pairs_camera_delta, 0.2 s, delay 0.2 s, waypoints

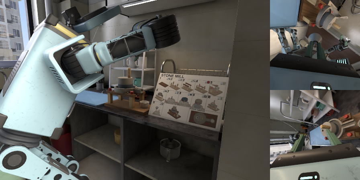R -19 -230 1037, -16 26 95, 55 82 -14, 74. L -333 -192 1330, 53 64 -56, 57 -75 -33, 14. Base. Camera 363, 1 -98 -19

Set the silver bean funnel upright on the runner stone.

R: position x=-40 y=-4 z=+71 rotation rx=+10.5 ry=+1.5 rz=+12.9 | L: position x=+90 y=-3 z=-31 rotation rx=-7.1 ry=+4.5 rz=-11.7 grip=-14 | base forward=+0 left=+0 turn_left=+0.0
